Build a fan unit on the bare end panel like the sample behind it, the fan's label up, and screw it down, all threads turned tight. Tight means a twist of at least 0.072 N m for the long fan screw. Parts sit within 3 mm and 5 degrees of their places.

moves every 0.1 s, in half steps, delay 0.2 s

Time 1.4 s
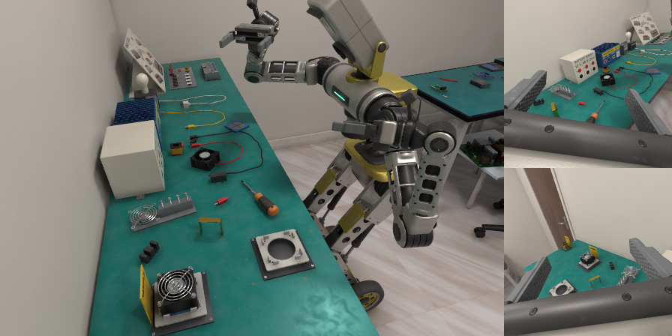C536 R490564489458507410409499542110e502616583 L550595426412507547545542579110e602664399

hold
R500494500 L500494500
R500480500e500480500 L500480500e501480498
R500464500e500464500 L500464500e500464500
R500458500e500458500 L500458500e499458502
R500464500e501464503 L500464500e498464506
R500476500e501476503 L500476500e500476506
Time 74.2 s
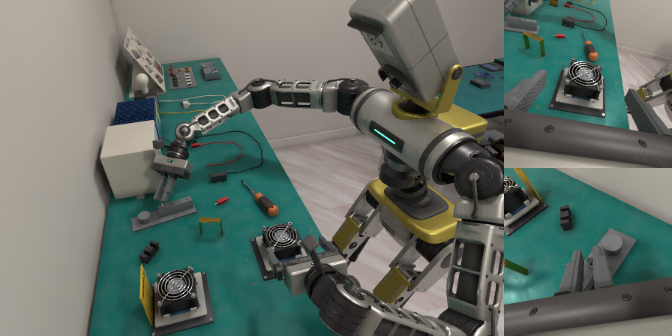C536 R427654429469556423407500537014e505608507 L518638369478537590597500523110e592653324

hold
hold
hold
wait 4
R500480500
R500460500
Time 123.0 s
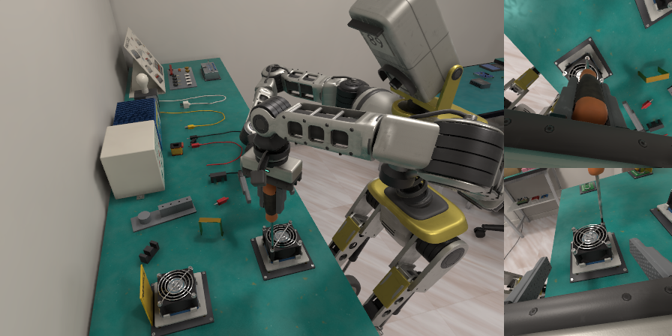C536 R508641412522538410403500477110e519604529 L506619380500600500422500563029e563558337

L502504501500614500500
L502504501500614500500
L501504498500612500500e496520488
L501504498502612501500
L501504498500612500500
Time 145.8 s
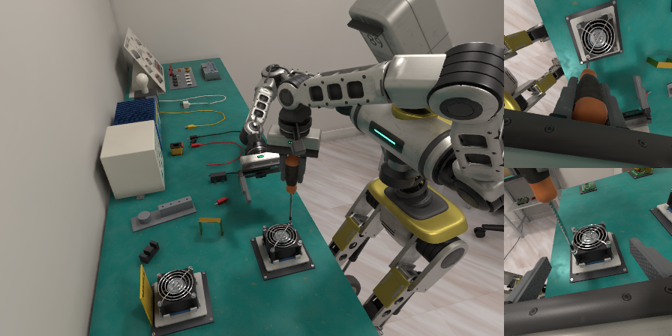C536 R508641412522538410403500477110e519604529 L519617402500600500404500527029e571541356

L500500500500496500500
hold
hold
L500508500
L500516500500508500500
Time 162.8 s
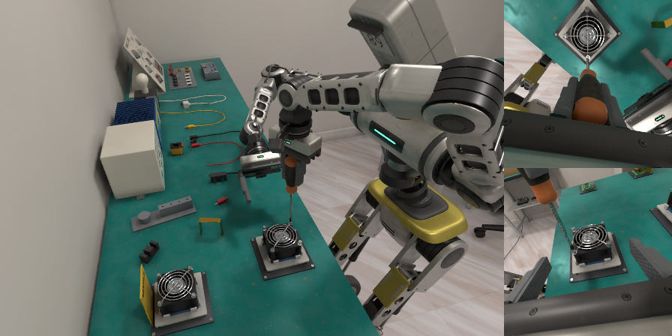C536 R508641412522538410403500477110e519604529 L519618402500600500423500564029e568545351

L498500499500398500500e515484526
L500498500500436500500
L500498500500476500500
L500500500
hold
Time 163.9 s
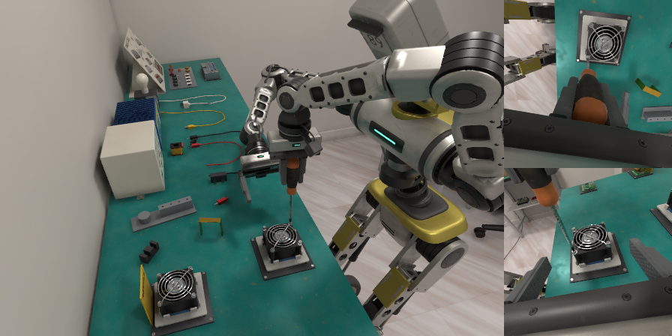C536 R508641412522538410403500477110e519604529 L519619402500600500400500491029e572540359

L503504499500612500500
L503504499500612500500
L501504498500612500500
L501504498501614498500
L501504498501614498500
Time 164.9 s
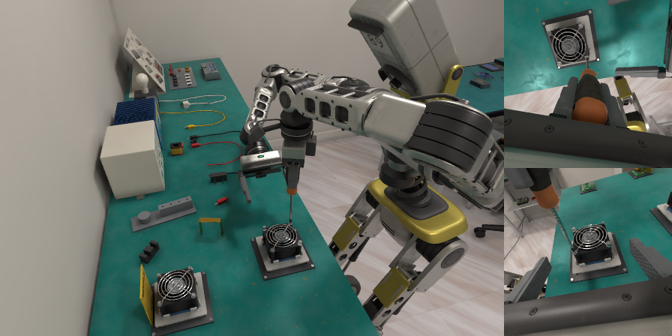C536 R508641412522538410403500477110e519604529 L520619402500600500520500598029e561556343

L499504497501612498500e485530487
L499504497500612500500
L499504497500612500500
L499504497500612500500
L499504497500614500500e488528492
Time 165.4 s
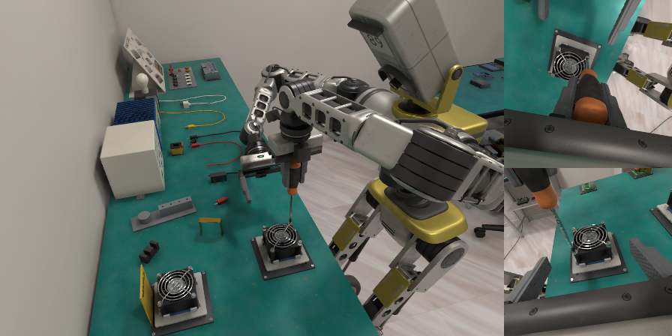C536 R508641413522538410403500477110e519604529 L520619401500600500597500523029e556564339

L498504499500614500500
L498504499500612500500
L497504501501612498500e488526498
L497504501501614498500
L497504501500614500500
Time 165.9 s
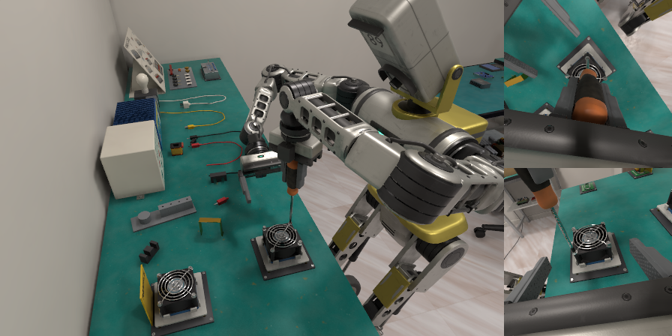C536 R508641413522538410403500477110e519604529 L520620401499600500569500427029e553572337

L497504501500604500500
L498496499500560500500
L500488500500508500500
L500488500500452500500e508480501
L502494501500410500500e513472500
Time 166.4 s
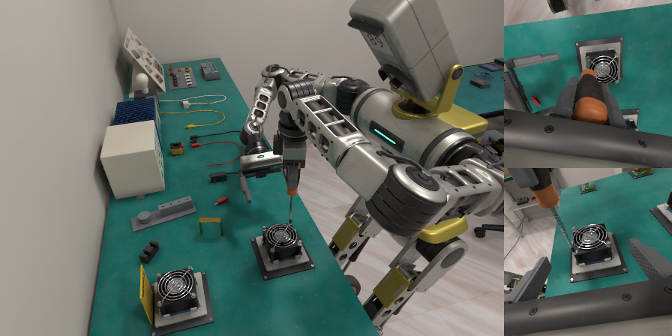C536 R508641412522538410403500477110e519604528 L519620401500600500489500401029e550577337

L501498498500392500500
L503500499502390501500
L503500499502390501500
L503500499500392500500e514472502
L502500501500390500500
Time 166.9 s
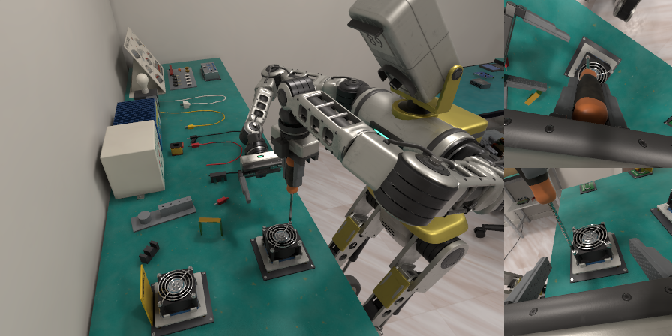C536 R508641412522538410403500477110e519604529 L519618401500600500559500419029e553572337

L501498503500390500500
L501498503500390500500
L499500502500390500500e516468509
L502500501500390500500
L502498501499390502500
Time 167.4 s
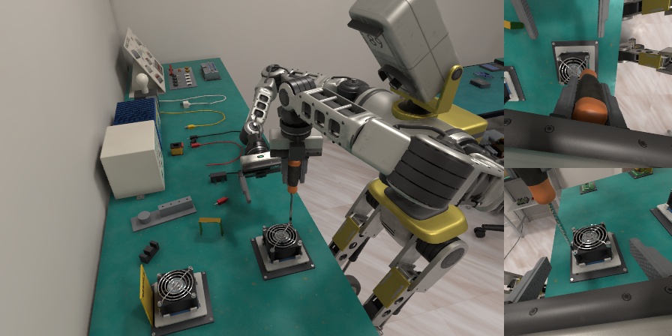C536 R508641412522538410403500477110e519604529 L520618401500600500600500498029e556565339

L499500502500390500500
L499500502500390500500e515468518
L499500502500390500500
L499498502500390500500
L499498502500390500500
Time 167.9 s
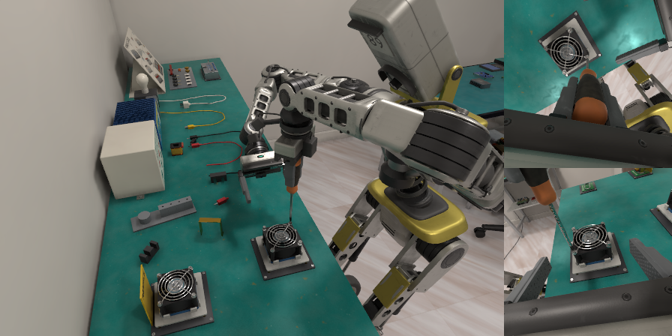C536 R508641412522538410403500477110e519604529 L520618401500600500544500590029e561556342

L497498501499390502500e521464526
L498500499499390502500
L498500499500390500500
L498500499500390500500
L498498499500390500500e523468537
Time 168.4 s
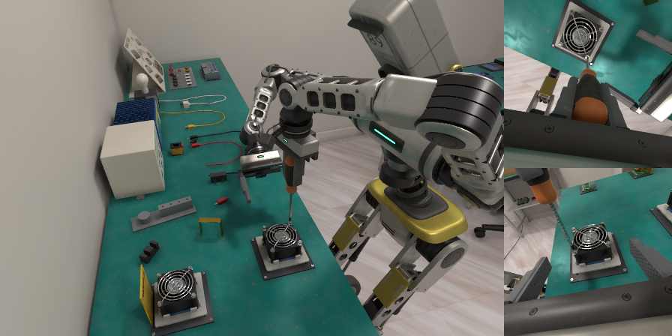C536 R508641413522538410403500477110e519604528 L520618402499600500446500584029e566548348

L498498499500392500500
L498498499502398501500
L500500500500436500500
L501500498500478500500
L500500500
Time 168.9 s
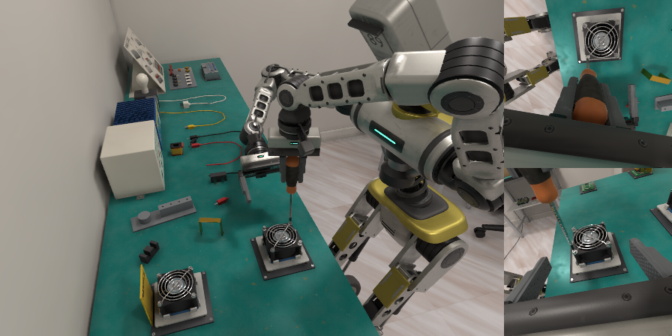C536 R508641413522538410403500477110e519604528 L519618402500600500400500499029e571540357

L500500500500500500500
hold
hold
L500508500
L500516500500508500500
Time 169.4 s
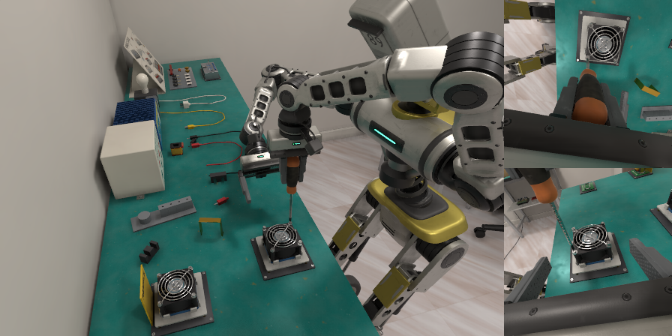C536 R508641412522538410403500477110e519604528 L519618401500600500401500489029e572539358

L502512501500544500500
L502504501500584500500
L502504501500604500500
L502504501500608500500
L500504500501610498500
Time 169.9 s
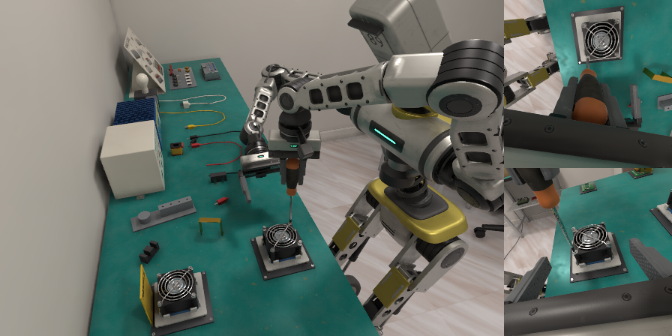C536 R508641413522538410403500477110e519604529 L519620402500600500402500520029e570542355

L501506498501610498500e480532470
L501506498500610500500
L503506499500610500500
L501506498500610500500
L501506498501608498500
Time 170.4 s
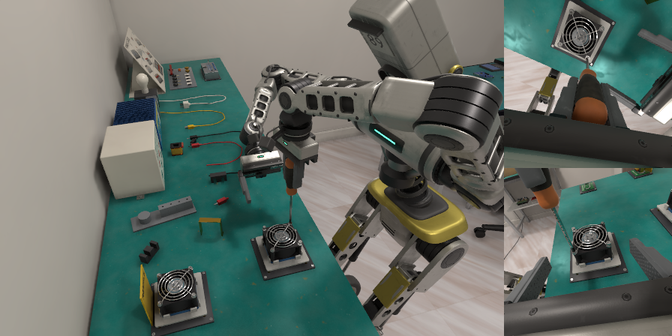C536 R508641413522538410403500477110e519604529 L520620402500600500465500594029e564550347

L501506498501608498500e484532480
L501506496500610500500
L501506496500610500500
L499506497501610498500
L499506497501610498500e485530489
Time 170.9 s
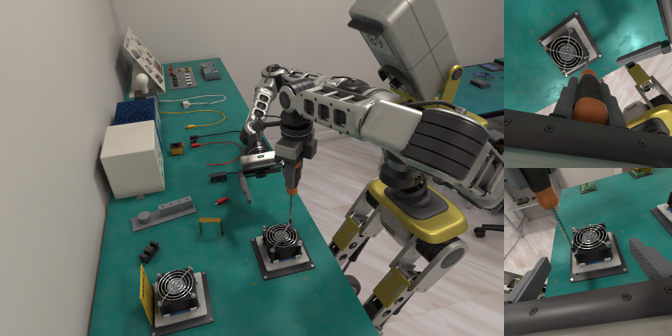C536 R508641413522538410403500477110e519604529 L520620401499600500560501580029e559558341

L499506497500608500500
L499506497500608500500
L496506499500610500500
L496506499501610498500e487528494
L498506499500606500500
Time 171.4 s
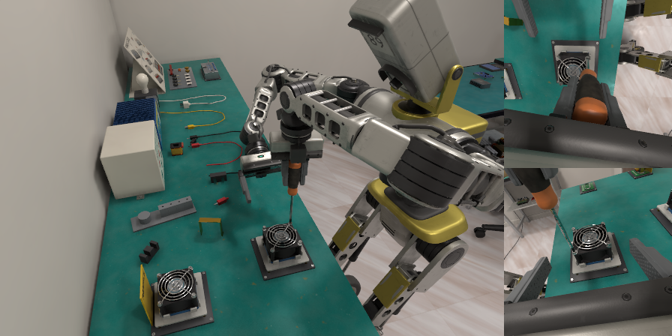C536 R508641413522538410403500477110e519604529 L520620401499600500600501492029e556566338

L498506499500582500500
L498506499500552500500
L498506499500528500500
hold
hold
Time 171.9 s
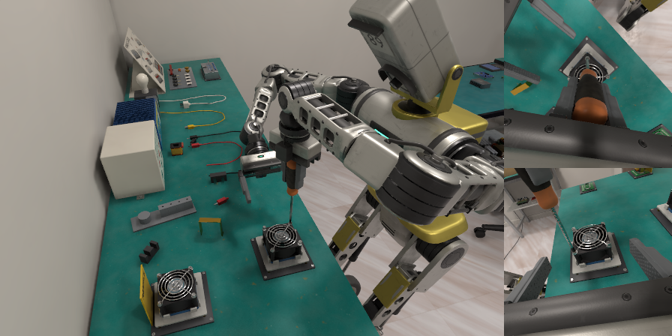C536 R508641412522538410403500477110e519604529 L520620401500600500565500424029e553572337

L500490500500494500500
L496476499500486500500
L480476496500474500500
L463490490500466500500
L446500486500462500500
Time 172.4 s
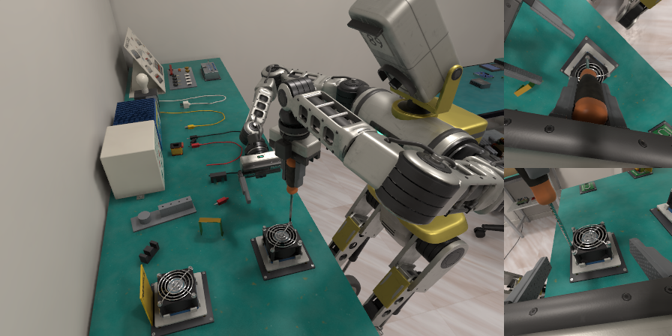C536 R508641412522538410403500477110e519604529 L519617401500600500566500425029e553571338

L439500486499460502500
L443500487499460502500
L455500489499458502500e494494517
L475500494500436500500e503486511
L492498499502410501500
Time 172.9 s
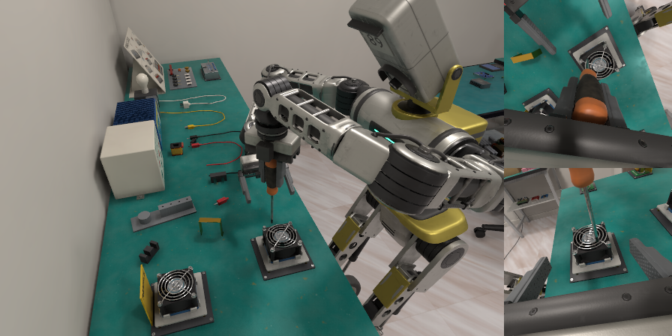C536 R508641412522538410403500477110e519604529 L506616398500600500588500452029e551571342

L500500500499398502500
L502500501499396502500
L501500503500396500500
L501500503502396501500
L500500500500396500500e511476510
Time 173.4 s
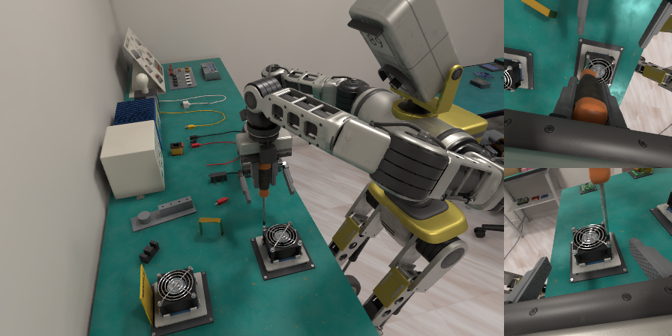C536 R508641412522538410403500477110e519604529 L503616397500600500596501529029e552567344

L500500500500396500500
L499498502500396500500
L499500502500396500500
L499500502499396502500
L499500502499396502500e511474516
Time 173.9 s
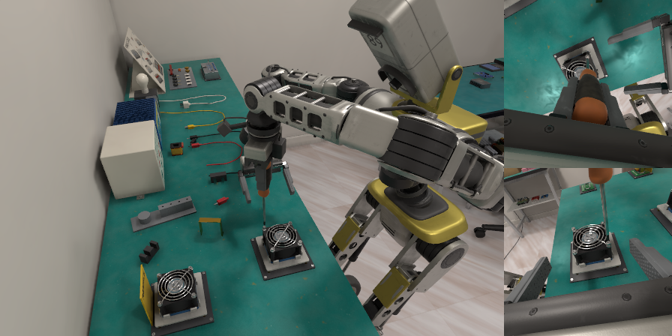C536 R508641412522538410403500477110e519604529 L503616397500600500529500596029e554561347

L497500501500396500500
L497500501500396500500
L498500499500396500500
L500498500502396501500e514474521
L498500499502396501500
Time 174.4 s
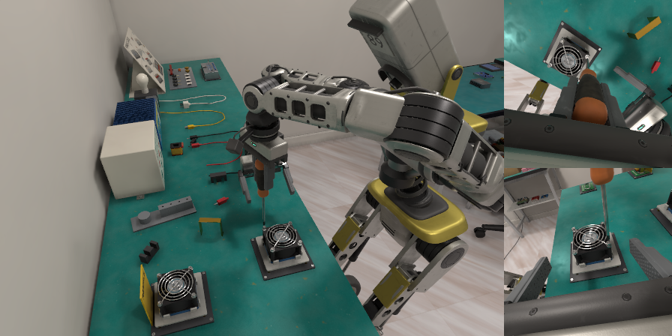C536 R508641412522538410403500477110e519604529 L502617398500600500437500578029e557555351

L498500499500398500500
L499500497500396500500
L499500497500402500500
L500500500500440500500
L500498500500478500500
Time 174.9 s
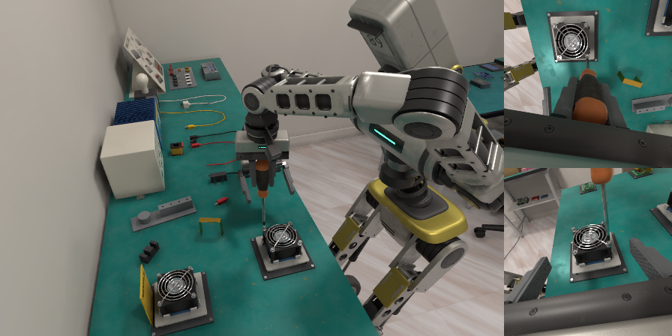C536 R508641412522538410403500477110e519604529 L502617397500600500400500492029e561549357

hold
hold
L500510500
L500518500500508500500
L502514501500546500500
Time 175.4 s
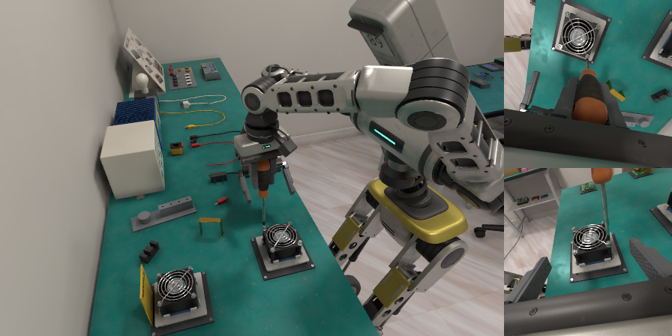C536 R508641412522538410403500477110e519604529 L502617397500600500406500465029e562548359

L502506501500588500500
L500506500500608500500
L500506500501612498500
L500504500500614500500e485522480
L502504501500614500500
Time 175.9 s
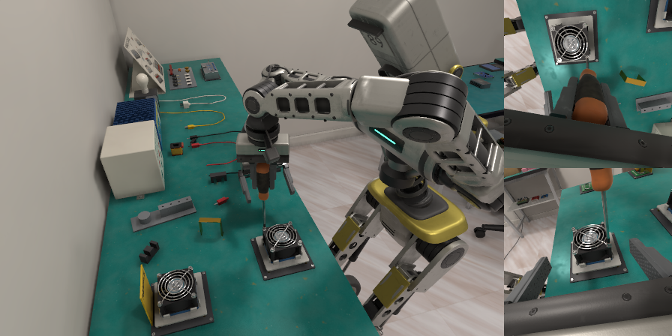C536 R508641413522538410403500477110e519604529 L502619397500600500402500518029e559551355

L502504501500612500500
L500504500500612500500
L501504498500612500500
L501504498500614500500
L501504498500614500500
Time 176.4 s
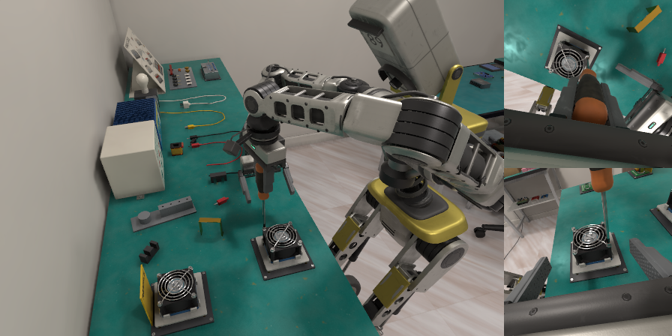C536 R508641413522538410403500477110e519604529 L503619398500600500456500590029e556558349

L501504498500612500500e491522489
L501504498500612500500
L499504497500614500500
L499504497501614498500
L498504499501612498500
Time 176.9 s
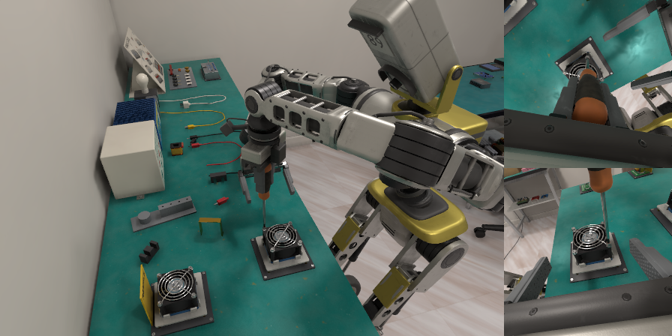C536 R508641412522538410403500477110e519604529 L503619397500600500564501577029e553564345

L498504499500612500500e492518493
L498504499500612500500
L498504499501612498500
L498504499501612498500
L498504499503614499500
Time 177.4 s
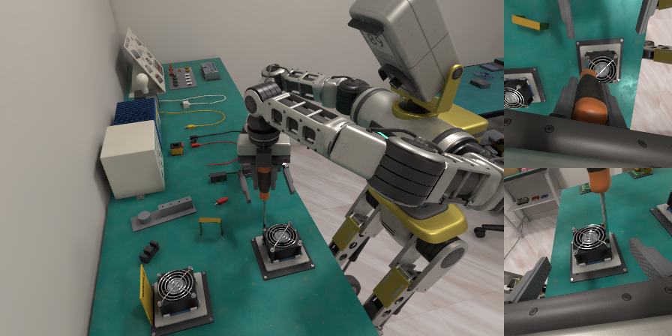C536 R508641413522538410403500477110e519604529 L503619397500600499599500484029e550570344

L498504499503614499500
L497504501500612500500e494516498
L499502502500604500500
L499496502500562500500
L500488500502508501500
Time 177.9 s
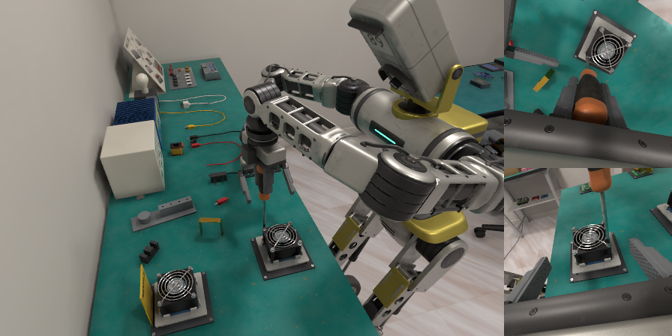C536 R508641412522538410403500477110e519604528 L502619397500600499536500407029e548575343

L500488500502452501500
L501494498500410500500
L502498501500392500500e507478504
L502498501500390500500
L502500501500392500500
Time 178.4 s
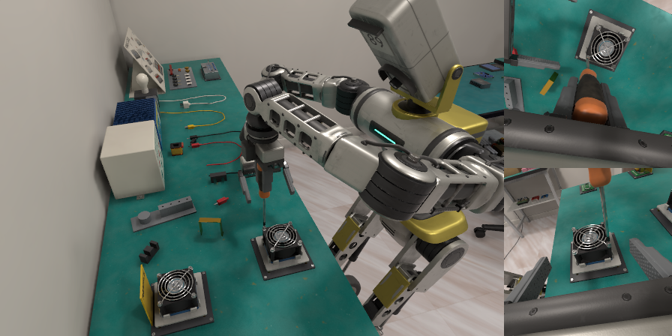C536 R508641412522538410403500477110e519604528 L502617397500600500544500410029e549574343

L500500500502392501500
L500500500502390501500e511476504
L502500501500390500500
L501498503500390500500
L501498503499390502500
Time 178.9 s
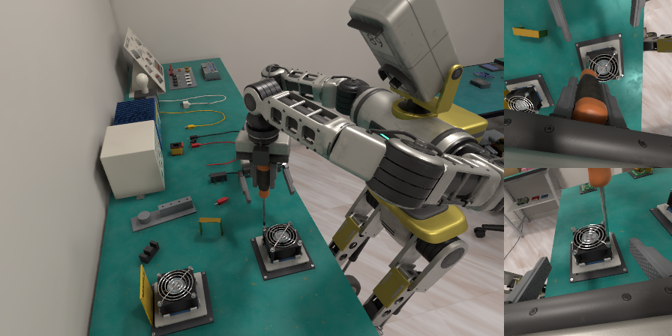C536 R508641412522538410403500477110e519604528 L503617397500600500598500480029e551569344

L500500500500390500500
L499500502500390500500
L499500502500390500500
L499500502499390502500e512472515
L500498500500390500500
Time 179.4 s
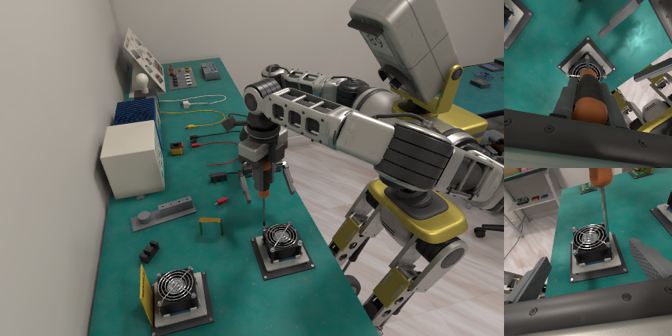C536 R508641412522538410403500477110e519604529 L503617397500600500559500580029e553563346

L500498500500390500500
L497500501500390500500
L498500499500390500500
L498498499499390502500e514472521
L498500499499390502500
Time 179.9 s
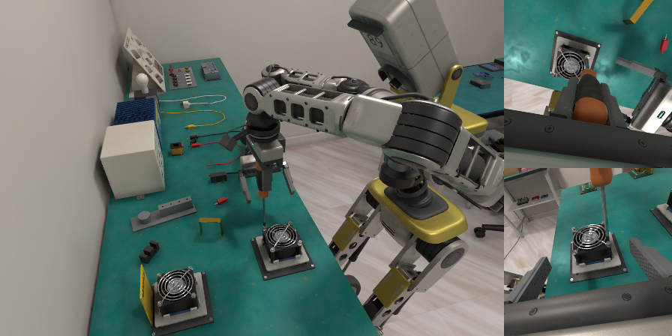C536 R508641412522538410403500477110e519604529 L503617398500600500462500592029e556557350

L498500499500390500500
L498500499500390500500
L499498497500390500500
L501498498500398500500e516476528
L500498500500436500500
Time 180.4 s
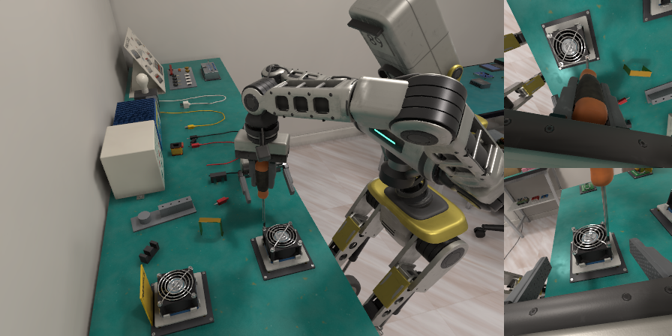C536 R508641412522538410403500477110e519604529 L502617397500600500401500515029e559551356

L500500500500476500500
hold
hold
L500508500
L500514500500508500500
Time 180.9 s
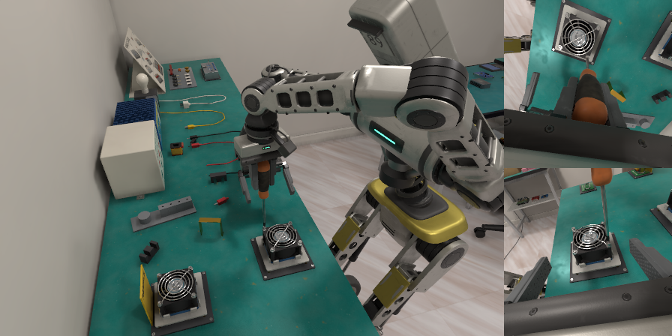C536 R508641412522538410403500477110e519604529 L502617397500600500406500465029e561547360

L499512502500546500500
L502504501500588500500
L502504501500608500500
L502504501500612500500
L500504500500612500500
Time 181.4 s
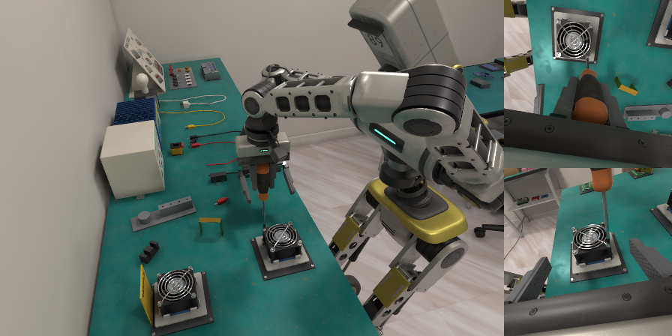C536 R508641413522538410403500477110e519604529 L502619397500600500400500498029e560550357

L500504500500612500500
L500504500500612500500
L502504501500612500500e491522482
L500504500500612500500
L500504500500612500500
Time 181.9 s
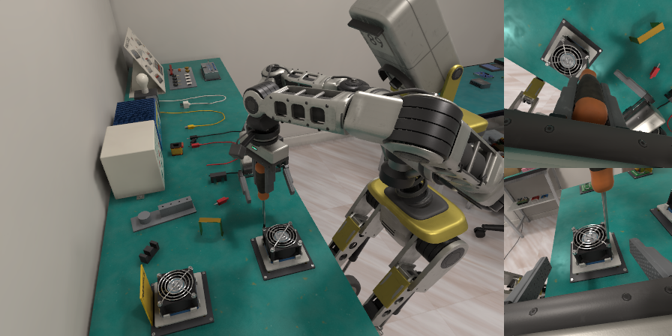C536 R508641412522538410403500477110e519604529 L502619398500600500448500585029e556557350

L501504498500612500500
L501504498500612500500
L501504498500612500500
L499504497500612500500e493520489
L499504497501612498500
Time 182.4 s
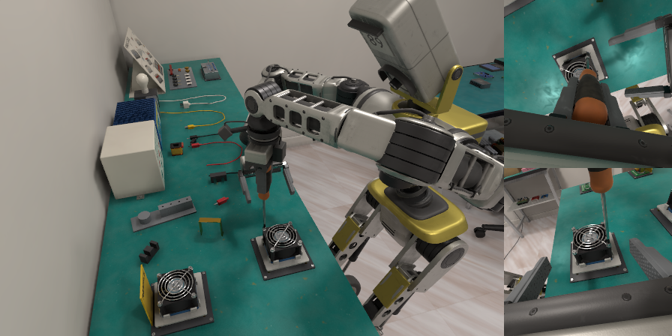C536 R508641412522538410403500477110e519604529 L503619397500600500547501588029e553563346

L499504497500612500500
L498504499500612500500
L498504499500612500500
L498504499500612500500e493518496
L498504499500612500500
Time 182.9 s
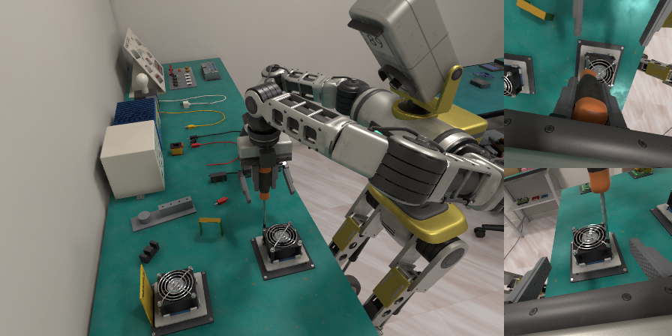C536 R508641412522538410403500477110e519604529 L503619397500600500600500504029e551569344

L498504499500612500500
L497504501500612500500
L497504501501612498500
L497502501500604500500
L497496501500560500500
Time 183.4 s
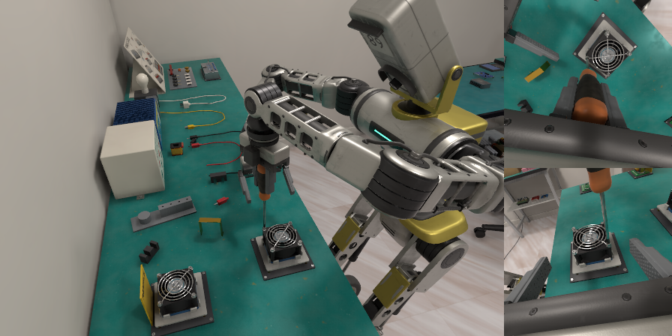C536 R508641412522538410403500477110e519604529 L503619397500600500554500416029e549574343

L500488500500506500500e504490501
L500488500502450501500e506480500
L502494501502410501500
L502498501500394500500
L502500501500392500500
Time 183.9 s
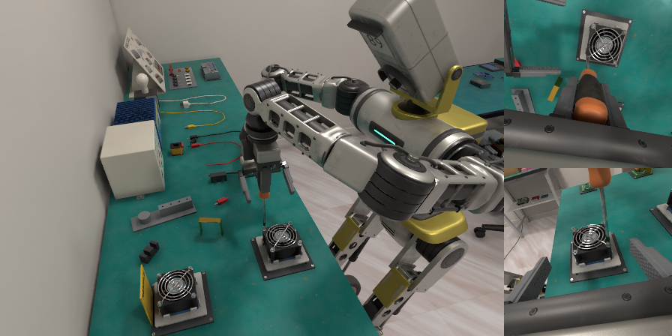C536 R508641413522538410403500477110e519604529 L502617397500600500526500403029e549575343

L502500501500390500500
L502500501500390500500e509480503
L502498501500390500500
L501498503500390500500
L500500500500390500500
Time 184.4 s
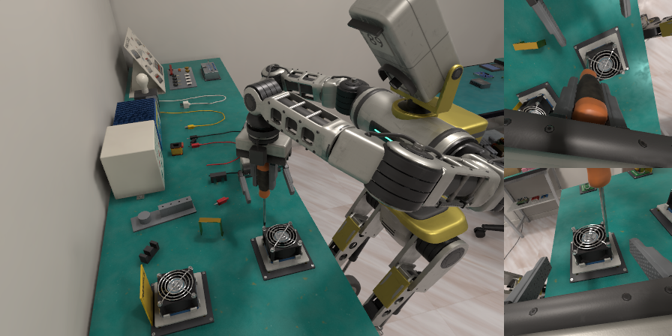C536 R508641412522538410403500477110e519604528 L503617397500600500596500471029e550570343

L500500500499390502500e512474508
L499500502501390503500
L499498502502390501500
L499498502500390500500
L499500502500390500500e510474516
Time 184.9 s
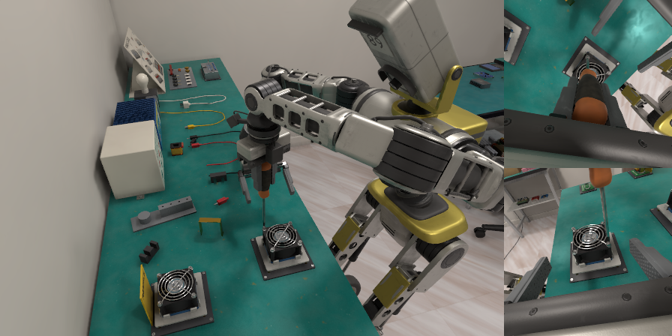C536 R508641412522538410403500477110e519604529 L503617397499600500574500567029e553564345

L499500502500390500500
L500500500500390500500
L498498499500390500500
L498498499500390500500
L498500499500390500500e514472521
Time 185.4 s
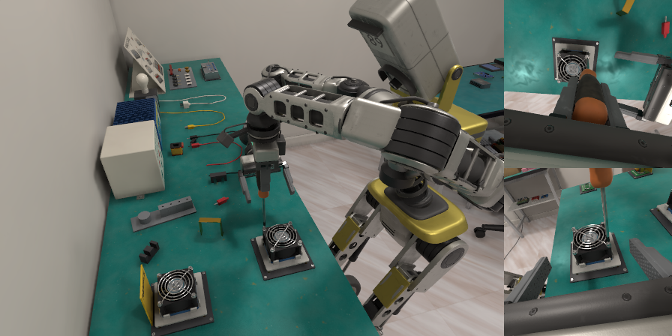C536 R508641412522538410403500477110e519604529 L503617398500600500481500598029e556558349

L498500499500390500500
L498498499500390500500
L498500499500390500500
L499500497500390500500
L501498498500398500500
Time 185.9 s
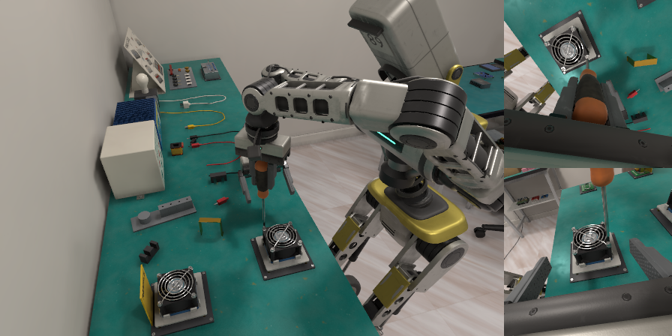C536 R508641412522538410403500477110e519604529 L502617398500600500410500544029e559552354

L500498500500436500500
hold
L500500500500496500500
hold
hold
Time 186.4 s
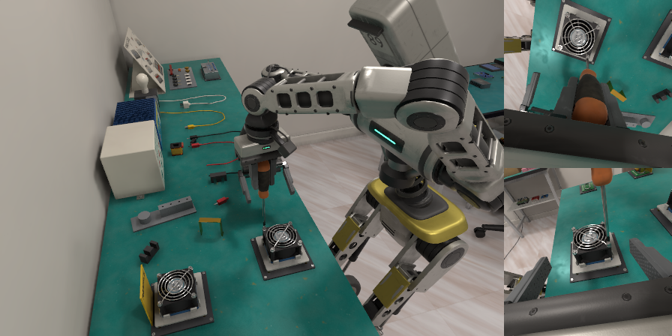C536 R508641412522538410403500477110e519604528 L502617397500600500406500466029e561548359

L500508500
L500516500500508500500
L500514500500546500500
L500506500500588500500
L500504500500608500500e489520477
